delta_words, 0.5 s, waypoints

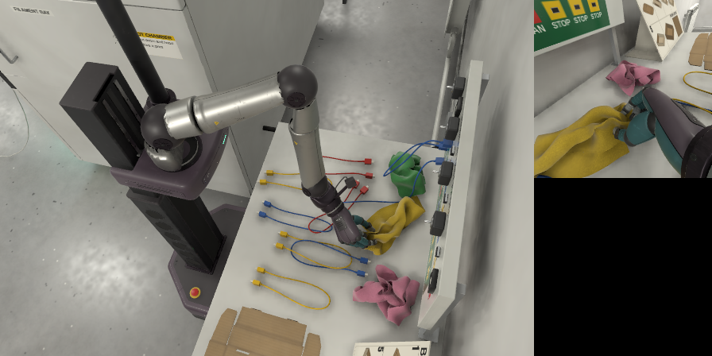R 131 1252 521, 70 71 1, 1 0 -100, 12, tips 15 26 125, 15 63 126, 6 44 74, -10 40 66, -21 39 59. Base. Camera 1276, -12 85 51, 99 14 0

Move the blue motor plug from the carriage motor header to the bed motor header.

R right 67 down 4 near 36 ccw 12 close 12t500510500i501489500m500499500r500500499l500500500 B500500500
